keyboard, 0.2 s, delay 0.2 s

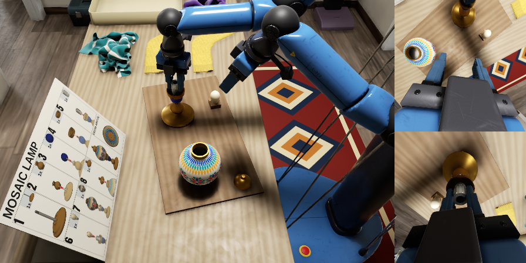R -73 691 755, 0 100 0, -96 0 29, 26. L 91 563 632, -35 90 26, 59 0 80, 56. Base. Camera 848, 0 78 63, 100 0 0

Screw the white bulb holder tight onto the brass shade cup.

R> a1 e25 x15
